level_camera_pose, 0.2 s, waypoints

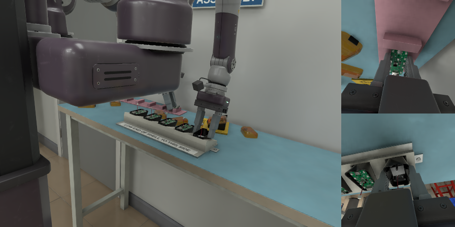R 126 254 653, -18 96 -22, 78 0 -62, 42. L 29 279 1018, 34 92 -19, 50 -1 87, 30. Base. Camera 302, 2 30 96, 100 -8 0
R532564413482596478578500438042 L507570505534592481550499587030 B500500500

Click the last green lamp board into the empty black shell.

R531564413482596478578501438033 L507570505534592481550499587024
